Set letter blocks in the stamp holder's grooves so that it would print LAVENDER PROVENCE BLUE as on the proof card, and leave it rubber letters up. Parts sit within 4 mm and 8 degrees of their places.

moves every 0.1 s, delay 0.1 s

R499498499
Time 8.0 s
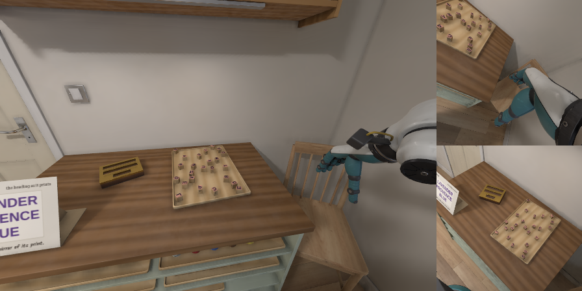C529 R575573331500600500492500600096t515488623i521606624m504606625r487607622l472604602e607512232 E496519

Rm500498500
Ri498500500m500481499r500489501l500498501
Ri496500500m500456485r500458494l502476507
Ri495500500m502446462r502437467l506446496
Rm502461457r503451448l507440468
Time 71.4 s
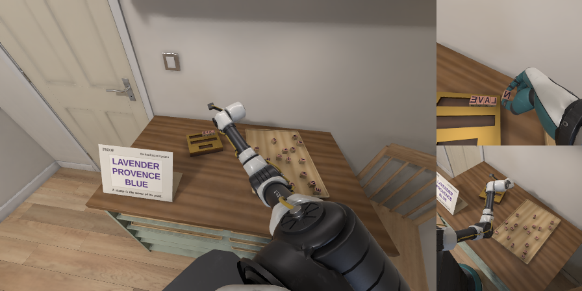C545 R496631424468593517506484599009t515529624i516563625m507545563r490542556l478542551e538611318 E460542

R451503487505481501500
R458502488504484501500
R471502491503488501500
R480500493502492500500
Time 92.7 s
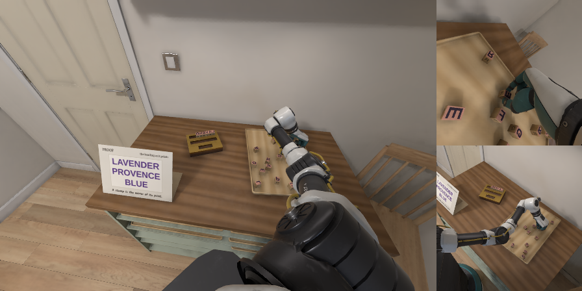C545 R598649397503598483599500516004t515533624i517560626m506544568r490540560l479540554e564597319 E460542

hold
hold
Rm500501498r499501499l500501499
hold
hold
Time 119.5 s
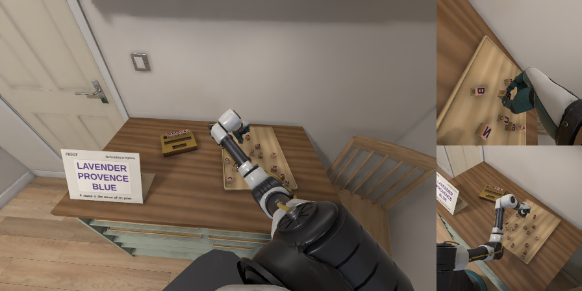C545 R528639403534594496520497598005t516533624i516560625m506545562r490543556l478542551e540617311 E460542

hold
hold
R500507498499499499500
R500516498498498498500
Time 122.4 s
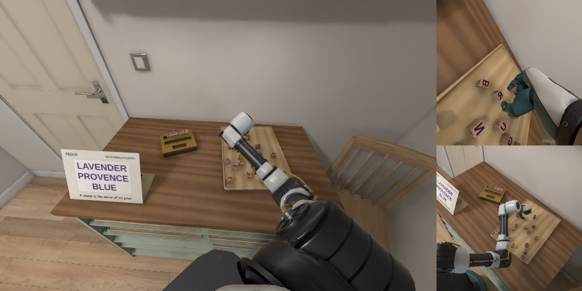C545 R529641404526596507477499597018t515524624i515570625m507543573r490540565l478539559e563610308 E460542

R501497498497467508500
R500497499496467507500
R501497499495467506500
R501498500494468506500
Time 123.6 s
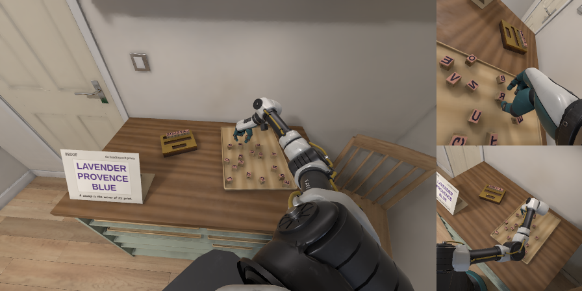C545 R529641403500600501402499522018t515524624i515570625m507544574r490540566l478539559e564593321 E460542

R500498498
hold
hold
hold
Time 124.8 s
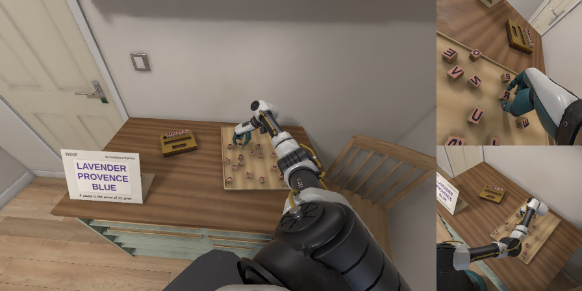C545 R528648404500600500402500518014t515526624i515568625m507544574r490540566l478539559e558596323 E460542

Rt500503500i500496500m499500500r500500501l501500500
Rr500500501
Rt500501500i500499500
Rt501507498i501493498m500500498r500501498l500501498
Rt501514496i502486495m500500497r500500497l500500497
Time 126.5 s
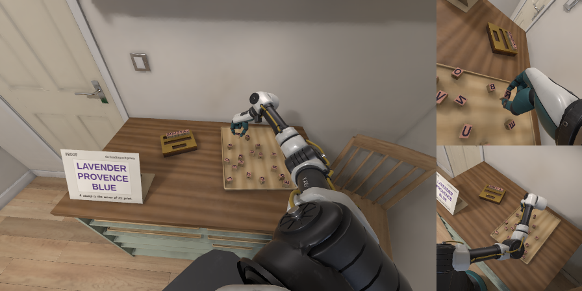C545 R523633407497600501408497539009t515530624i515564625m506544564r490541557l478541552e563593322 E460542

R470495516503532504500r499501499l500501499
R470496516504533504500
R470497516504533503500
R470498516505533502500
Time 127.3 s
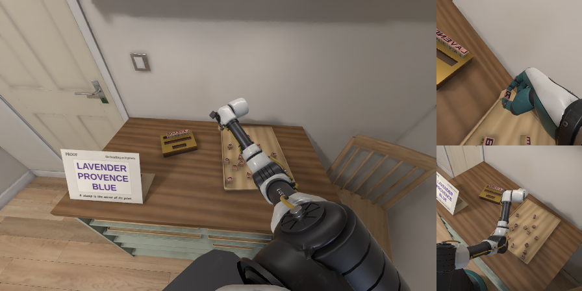C545 R501632421494599513469486594009t515530624i515564625m506545563r490542556l478542551e537609319 E460542

R481501509504520499500
R486501506503515499500
R493500503502509499500
hold
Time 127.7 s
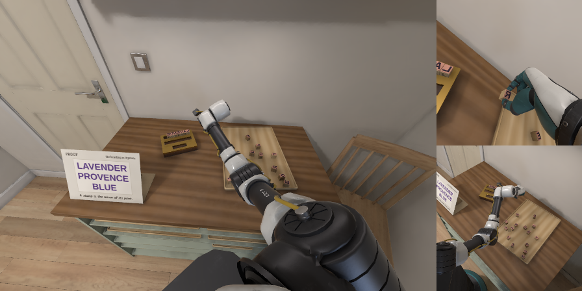C545 R494633426499598519497481598009t515530624i515564625m506545563r490542556l478542551e521610319 E460542

hold
hold
hold
B500500501
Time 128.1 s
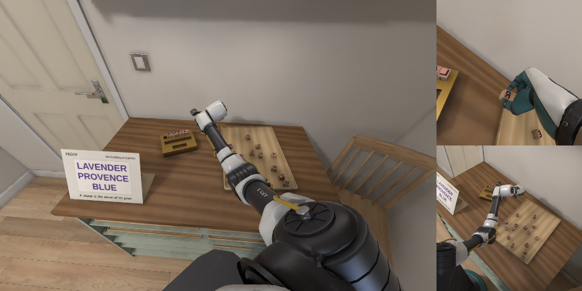C545 R493633427500598519501481598009t515530624i515564625m506545563r490542556l478542551e519609319 E460542

B500500509
B500500525
B499499542
B499499557
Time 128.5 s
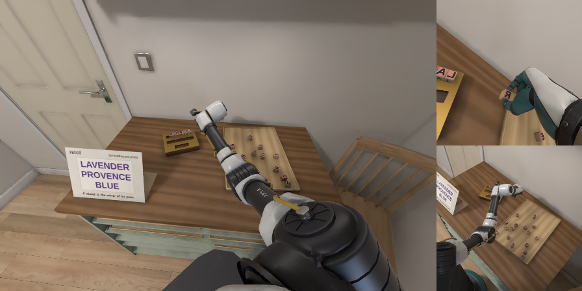C545 R493633427500598519501481598009t515530624i515564625m506545563r490542556l478542551e519609319 E460542

B499499566
B499500569
B499500567
B499500560
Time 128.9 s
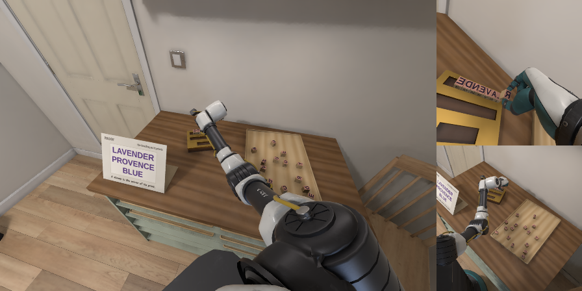C545 R493633426500598519500481598009t515530624i515564625m506545563r490542556l478542551e519609319 E460542

B499499546
B500499530
hold
hold
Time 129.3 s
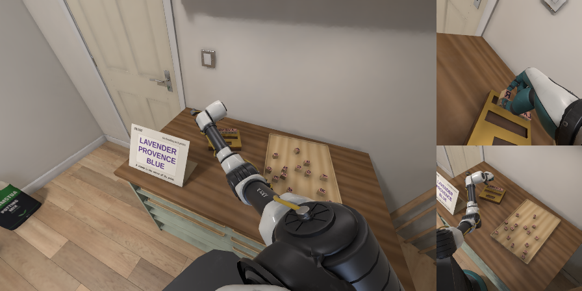C545 R493633426500598519501481598009t515530624i515564625m506545563r490542556l478542551e519609319 E460542

hold
R499497498
hold
hold
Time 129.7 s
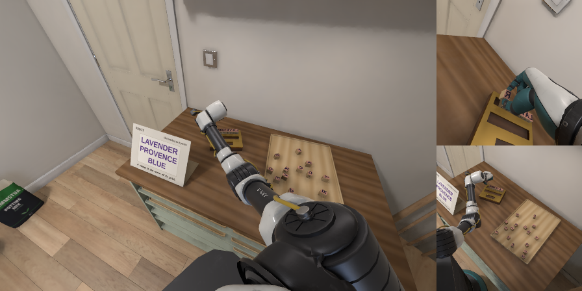C545 R493633426500598519501481598009t515530624i515564625m506545563r490542556l478542551e519609319 E460542

R503508500
R505517501499501500500
R506521500
R503515499
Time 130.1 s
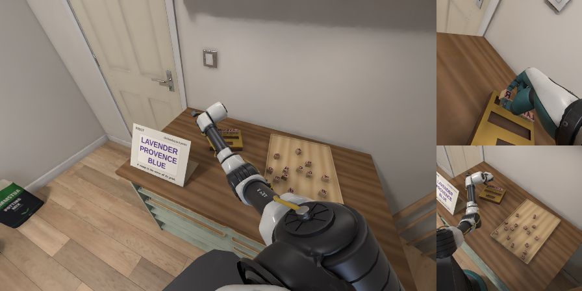C545 R494636427500598519501481598009t515530624i515564625m506545563r490542556l478542551e519610319 E460542

R502510498
R500505498
R500502497
R500502496498500499500
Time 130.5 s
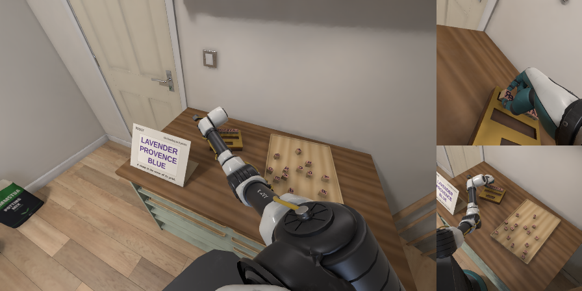C545 R495641427500598518501482598009t515530624i515564625m506545563r490542556l478542551e519610318 E460542

R501501499493500500500
R500501502489500500500
R500502504487500500500
R500502503488500500500
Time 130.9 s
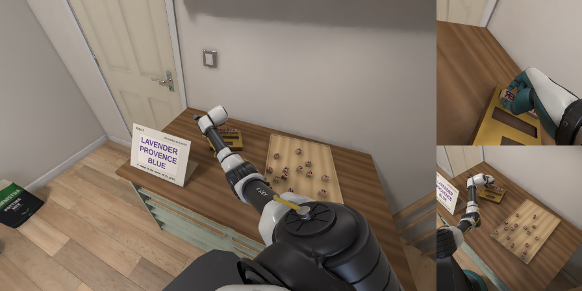C545 R495643427500599511501489599009t515530624i515564625m506545563r490542556l478542551e517607321 E460542

R500500501492500500500
hold
hold
hold
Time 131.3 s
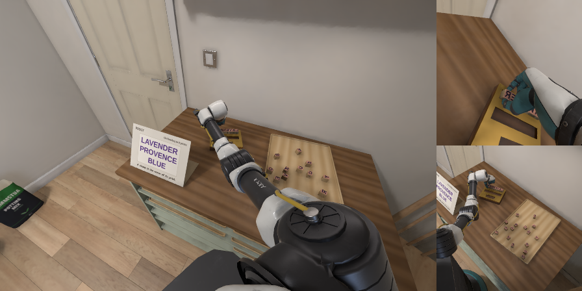C545 R495644428500600499501501600009t515530624i515564625m506545563r490542556l478542551e514600325 E460542

Rt501507498i501492498
Rt500501500i500499500
Rt500498500i500502500
Rt500497500i500503500
hold
Rt500499500
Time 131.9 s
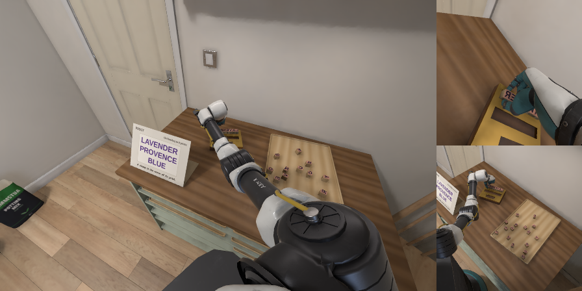C545 R495644428500600499501501600013t515528624i515566625m506545563r490542556l478542551e514600325 E460542

Rt500499500i500501500m500499505r500498503l500499501
Rt500499500m500499506r500498506l501498505
R500493498t500498500i500501500m500500506r500500505l500498504
R500488498m500500503r500500503l501499505
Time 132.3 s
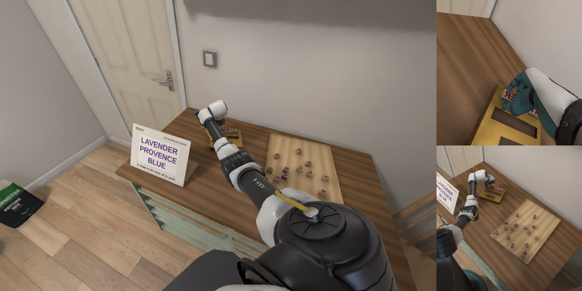C545 R495644428500600499501501600015t515526624i515568625m506544568r490540560l478540554e514600325 E460542

R500481498m500500502r500500502l501499504
R500475497500498500500m500500502r500500502l501499504
R501473494500494499500t500499500i499501500m500500502r500500502l500500502
R503477490500488498500m500500502r500500502l500500501
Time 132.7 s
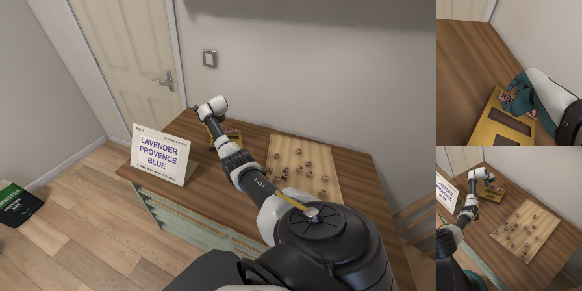C545 R495637427500600499500501600016t515525624i515569625m506543571r490541564l479539559e514600325 E460542

R505486484500482498500i500501500m500500502r500500502
R507493479500476497500m500500502
R507497476500472497500m500500502
R507498474500468497500
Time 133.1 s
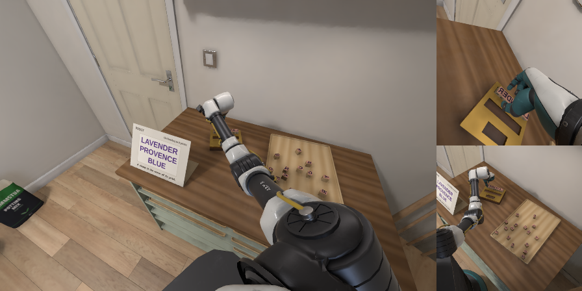C545 R497633422504600500475501597018t515524624i515570625m506543573r490541566l478539559e522604324 E460542

R507498473500467497500
R508498473501467497500
R508499473502467498500
R508499474502467499500
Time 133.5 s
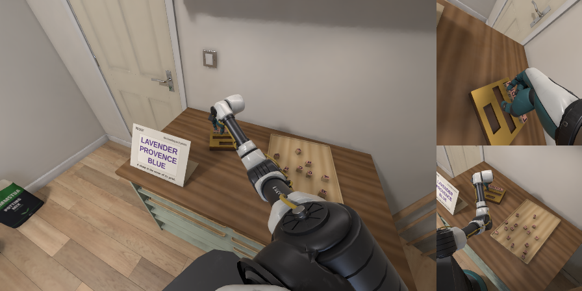C545 R499633412508600504437502578018t515524624i515570625m506543574r490541566l478539559e536607321 E460542

R508499474502467499500
R508498475502467499500
R508499474503467500500
R508499474504467500500
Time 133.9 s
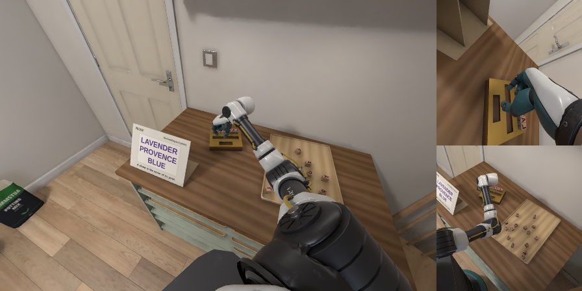C545 R502633403507599511410501544018t515524624i515570625m506543574r490541566l478539559e551606319 E460542

R508499475504467501500
R508499475504467501500
R509499475504468502500
R509500475504468502500
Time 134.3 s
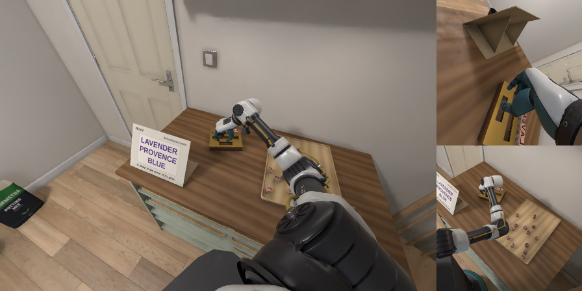C545 R505633394500598518400499502018t515524624i515570625m506543574r490541566l478539559e563600318 E460542

R510500475505467502500
R510500475505467502500
R511500474504468503500
R511500474504468503500
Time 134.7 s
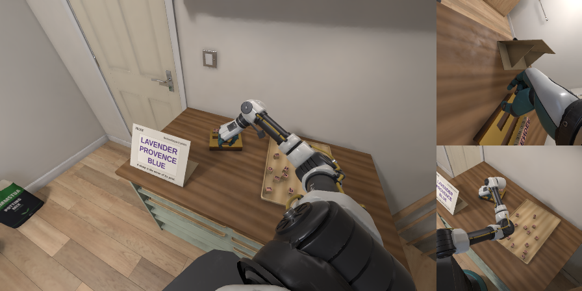C545 R508634385488597523408498460018t515524624i515570625m506543574r490541566l478539559e570594317 E460542

R512501473504468504500
R512501473504467504500
R513502472504467504500
R513502472504468504500
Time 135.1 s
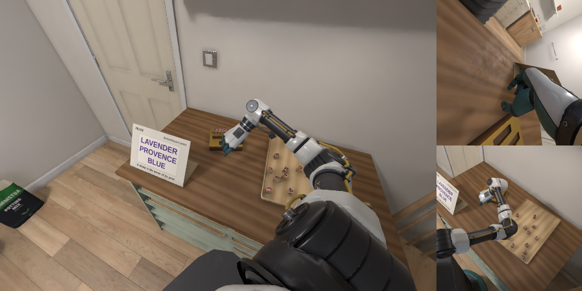C545 R512634375474595520434498425018t515524624i515570625m506543574r490541566l478539559e575590316 E460542

R514502472503468503500
R513502472503469503500
R512502474502471503500
R511502477501475503500
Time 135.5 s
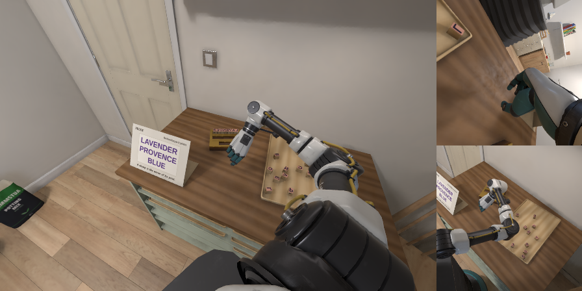C545 R517636364463592511470500405018t515524624i515570625m506543574r490541566l478539559e577588315 E460542

R509500482501480502500
R506500487500485502500
R503499492500491501500
hold
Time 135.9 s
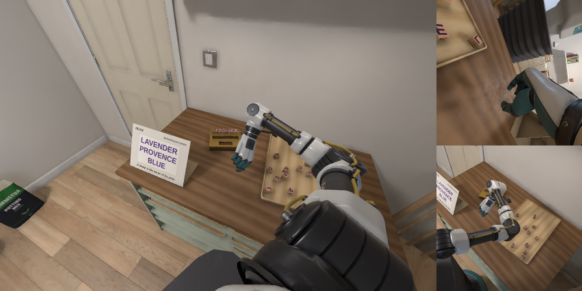C545 R520636358458591502495500400018t515524624i515570625m506543574r490541566l478539559e579587315 E460542

hold
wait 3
R499499499
hold
hold
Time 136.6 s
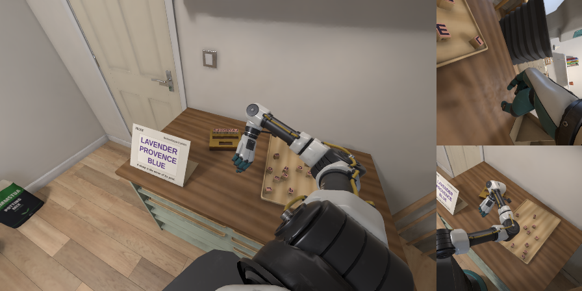C545 R520637357458591501497500400018t515524624i515570625m506543574r490541566l478539559e578588314 E460542

hold
B500500496
B499499485
B497497469
B495495453
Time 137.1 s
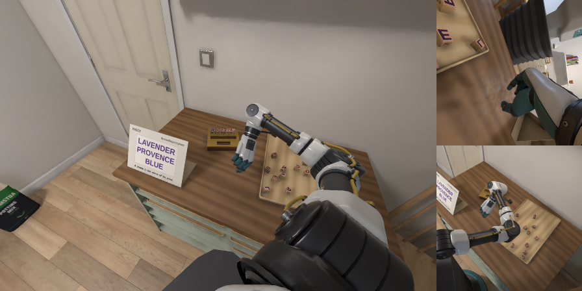C545 R520637357458591501497500400018t515524624i515570625m506543574r490541566l478539559e578588315 E460542

B493494440
B492494431
B492493427
B492493427
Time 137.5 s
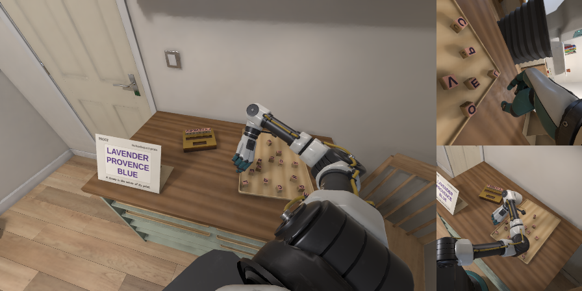C545 R520637357458591501497500400018t515524624i515570625m506543574r490541566l478539559e575588316 E460542

R498498499 B493494432
B494495442
B495496456
B497497471
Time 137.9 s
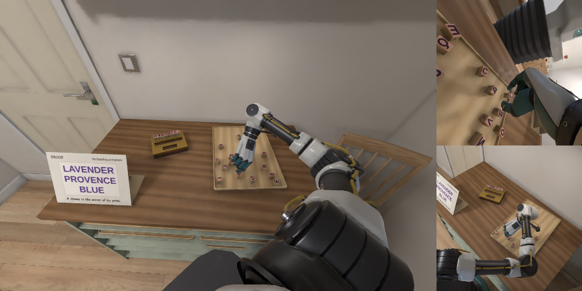C545 R519637357458591502497500400018t515524624i515570625m506543574r490541566l478539559e576588316 E460542

hold
hold
hold
hold
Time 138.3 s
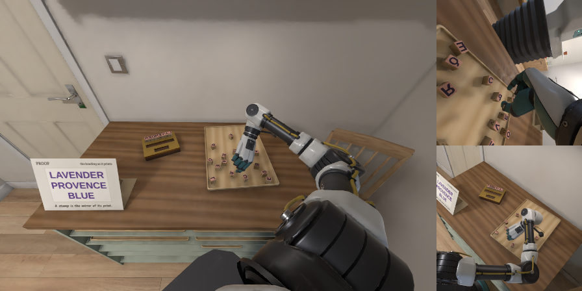C545 R519637357458591502497500400018t515524624i515570625m506543574r490541566l478539559e578588314 E460542

hold
hold
R495511496
R490522494
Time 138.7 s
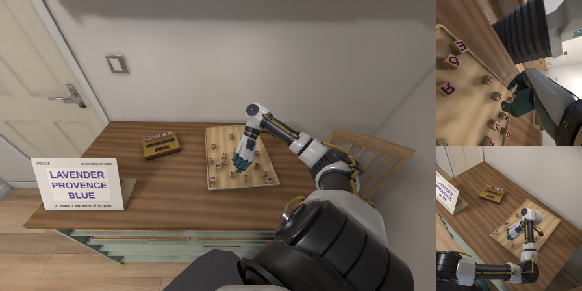C545 R520637357458591502497500400018t515524624i515570625m506543574r490541566l478539559e578588315 E460542

R489525494
R491517497
R493512499
R494510499t501504500i500495500
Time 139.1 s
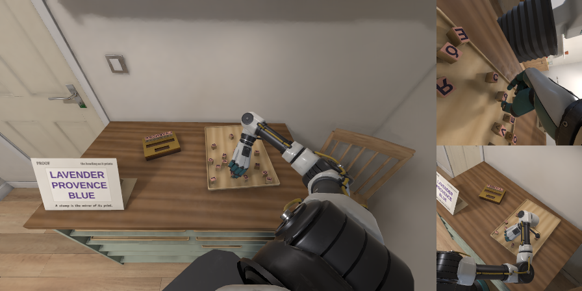C545 R516645356458591501497500400018t515524624i515570625m506543574r490541566l478539559e574596313 E460542

R496507499t501501500i500498500
R498503499t501506499i501493498m500500499r500500499l500500499
Rt500503501i500495500m500500501r500499500l501500500
R499499499i500497501
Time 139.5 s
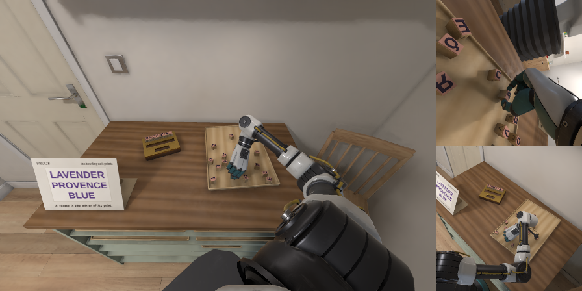C545 R515648356458591501497500400011t516528624i516565624m506543573r490541565l478539559e572600312 E460542

Rt500501500i500499500
Rt501508497i501493497m500500498r500501498l500500498
Rt501514495i502487495m500500497r500500497
Rt501514496m500500497r500500497l501500497
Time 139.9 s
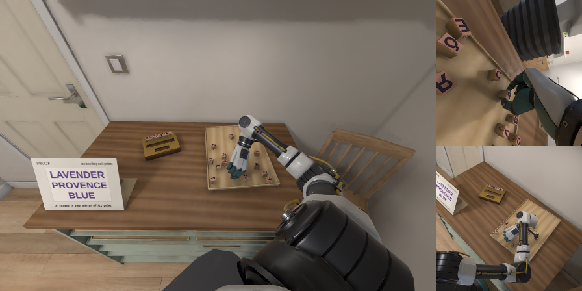C545 R515648356458591501497500400009t516529624i516564625m506543573r490540565l479539558e571600312 E460542

Rt501515496i502486496m500500497r500500497
R500494499m500500497r500500497l501501498
R500486499m500500497r500500497l500500498
R499476499m500500497r500500497l500500498
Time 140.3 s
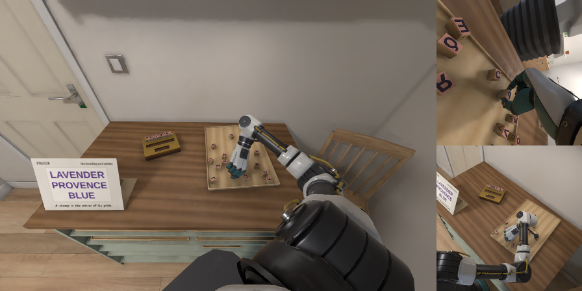C545 R515647356458591502497500400008t515530624i516564625m507543569r490540561l479540555e572600312 E460542

R498467500500501500500
R493466502499505500500m500500497r500501498l500501498
R487471506499511500500
R480480509498518501500m500500497r500501498l500501498
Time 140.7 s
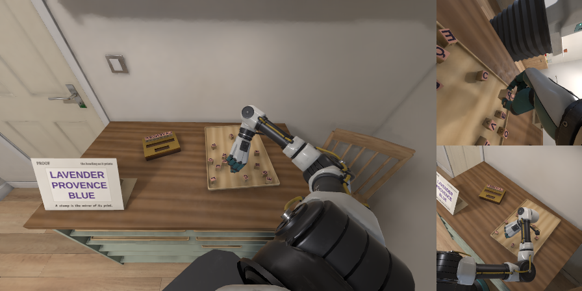C545 R513636357458591503493500400008t515530624i516564625m507543566r490540558l479540553e575593314 E460542

R474488513498524501500
R469492516498528501500
R465495518498531501500m500501499r500502499l500501499
R464495518498532501500
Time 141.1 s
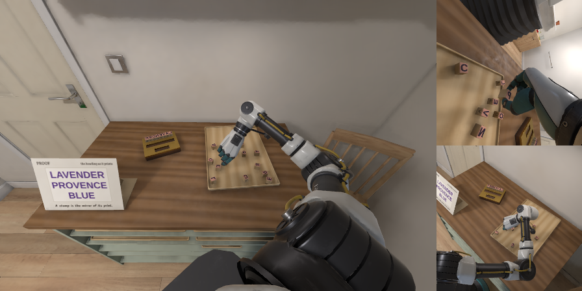C545 R503632362460591513462497408008t515530624i516564625m507543564r490541557l478541551e574593316 E460542

R464495519498532501500
R464495519499532502500
R463496519499532502500
R463497519499533502500
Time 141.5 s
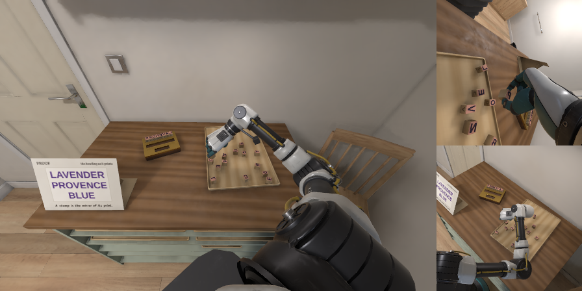C545 R490631371468591526428494431009t515530624i516564625m507544563r490543556l478542551e569598315 E460542

R463497519499533502500
R463497519500533503500
R463498518500532503500
R462499519500533503500
